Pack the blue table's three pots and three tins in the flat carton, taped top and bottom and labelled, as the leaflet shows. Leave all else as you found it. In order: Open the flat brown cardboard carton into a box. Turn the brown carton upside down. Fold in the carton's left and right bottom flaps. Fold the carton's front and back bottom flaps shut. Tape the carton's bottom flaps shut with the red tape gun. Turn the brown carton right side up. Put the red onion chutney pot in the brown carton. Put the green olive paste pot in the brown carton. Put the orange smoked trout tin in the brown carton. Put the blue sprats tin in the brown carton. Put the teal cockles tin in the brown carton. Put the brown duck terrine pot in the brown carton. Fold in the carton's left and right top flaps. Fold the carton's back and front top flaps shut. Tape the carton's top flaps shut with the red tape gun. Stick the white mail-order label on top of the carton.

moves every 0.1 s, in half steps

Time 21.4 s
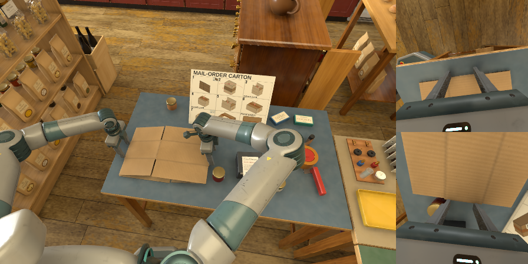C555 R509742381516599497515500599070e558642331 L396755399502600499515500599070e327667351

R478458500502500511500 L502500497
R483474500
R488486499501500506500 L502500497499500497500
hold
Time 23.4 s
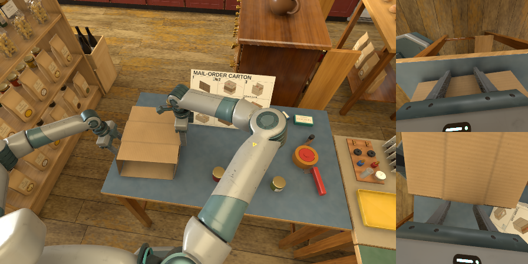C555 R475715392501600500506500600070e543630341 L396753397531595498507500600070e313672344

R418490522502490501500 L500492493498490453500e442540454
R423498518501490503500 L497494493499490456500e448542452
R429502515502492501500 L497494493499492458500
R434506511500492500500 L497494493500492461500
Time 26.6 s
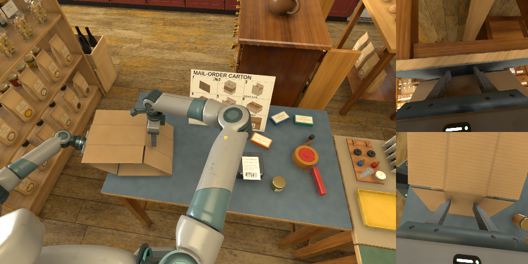C555 R440726397479598499498500600070e523641354 L392751396588547502497500600070e296701319

R499502497499500552500
R499504497497500554500
R501502498499500552500
R499504497498500549500 L501498498500502500500
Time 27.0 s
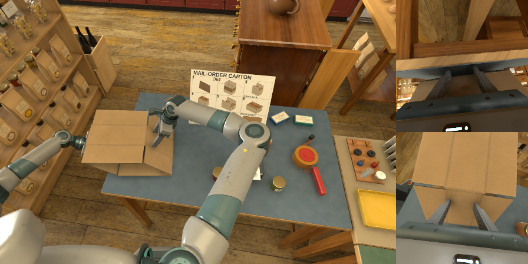C555 R439726397449586499497500600070e538653346 L392751396588547502497500600070e296701319

R504498498499500548500
R513492499499500545500e550570459
R529480500499500545500e551564453
R543468500497500547500
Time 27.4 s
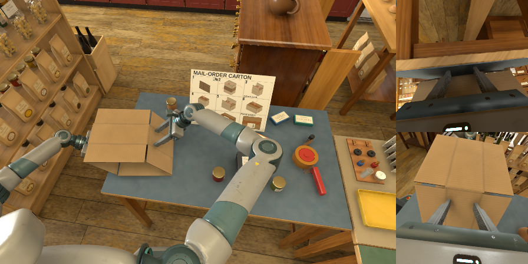C555 R442725397427568498497500600070e549666338 L392751396588547502498500600070e297701319

R559464499498500549500
R570464499498502549500
R575468500499502548500 L489494498
R572474501499500545500 L471486497
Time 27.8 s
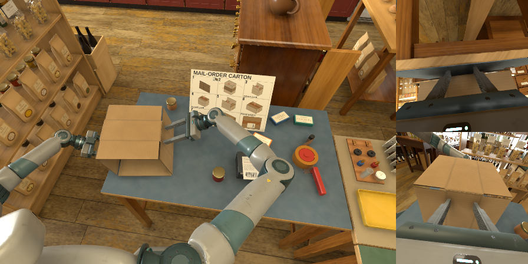C555 R455719398410544498498500600070e558678327 L391751396588547502498500600070e297701319

R562480501499500540500 L456468497
R552486499500500536500e497568472 L452444496e470466491
R537490499500500529500e490562479 L466420496500500493500e471466493
R524496497499500519500e486550488 L492402497501500481500e482480495
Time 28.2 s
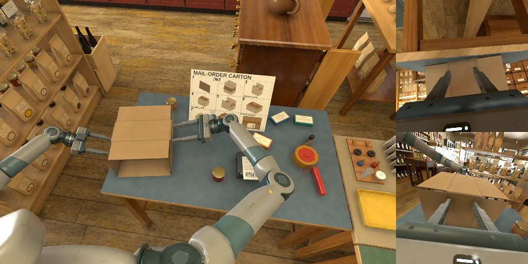C555 R464717398403526498498500600070e560689320 L384743396589546502498500600070e291696317

Re485532497 L516394498500500471500e496498499
R503498499499500504500 L524394500501500467500e504508501
Re488518504 L530404499501500467500e511512502
R498498499 L534420499502500472500
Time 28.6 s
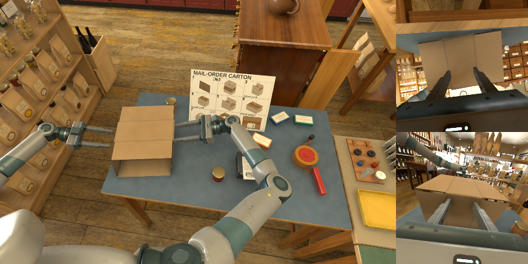C555 R465716398402521498498500600070e559693319 L389722396596527502498500600070e290696316

R495498497 L543442500501500481500
R492498497 L549470499
R492494497497500501500 L546484500499500494500
R493490500494498501500 L533488501495500497500
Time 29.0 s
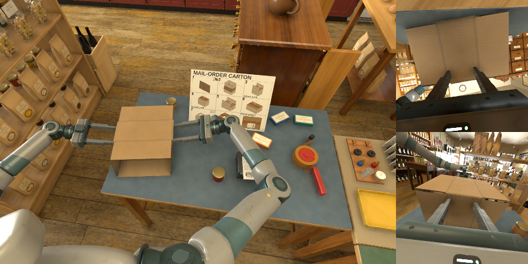C555 R465716398402521498498501600070e558694319 L396717397598521502497501600070e293698318

R494476506486498503500 L518478502486500495500
R489460512477500506500e478500526 L513462506477498492500
R489446517464500507500e466504535 L512448511465496488500
R487440523456500509500e455512537 L513440513455496484500e521502522
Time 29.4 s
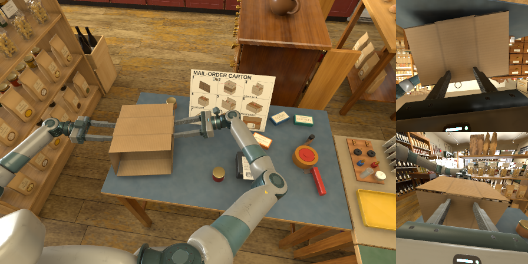C555 R465709401402517494497517598070e556693322 L397710398599516501496517598070e294697320

R486440527448500508500e449514540 L512438518448494484500e531518519
R485446529441502508500e446514541 L512444518442492482500e534532511
R485454529439502507500e448512537 L512454518440490481500e529530507
R485464526441504508500e452514532 L512466515443488481500e525532502
